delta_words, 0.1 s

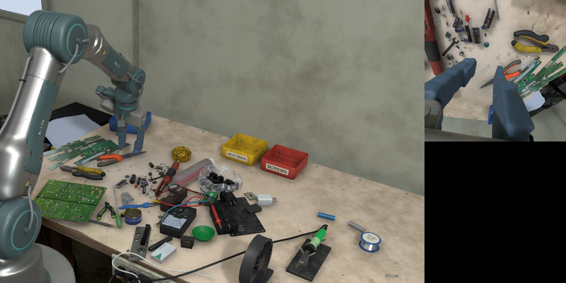R -235 752 1430, -10 98 18, -94 -15 31, 38. Camera 1590, 3 45 89, 100 -6 0

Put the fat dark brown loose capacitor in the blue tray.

R left 4 down 10 near 39 tipnear 3 cw 6 tipleft 3 open 4
